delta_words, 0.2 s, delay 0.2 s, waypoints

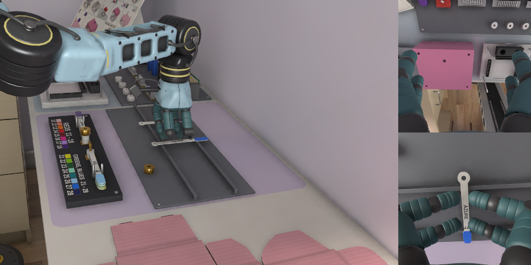R -28 413 827, -1 100 0, -33 0 95, 7, tips 19 -12 109, 19 12 109, -19 12 109, -19 -12 109. L -259 193 1292, 0 100 0, 38 0 -92, 112, tips 19 66 131, 19 -66 131, -19 -66 131, -19 66 131. Base. Camera 1216, 3 43 90, 100 -8 0

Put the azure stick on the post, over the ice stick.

R right 4 down 8 away 2 ccw 2 tipright 1 close 1t500501499i500500500m500500500r500500500 L right 0 B500500500
